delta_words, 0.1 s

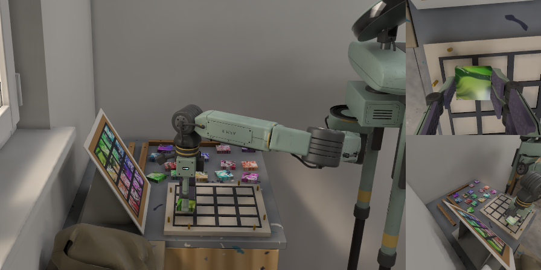R -25 777 1439, 0 100 1, 6 -1 100, 49. Base. Camera 847, 1 37 93, 100 -3 0

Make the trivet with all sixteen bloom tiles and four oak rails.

R left 2 down 4 near 21 ccw 3 close 9 B500500500
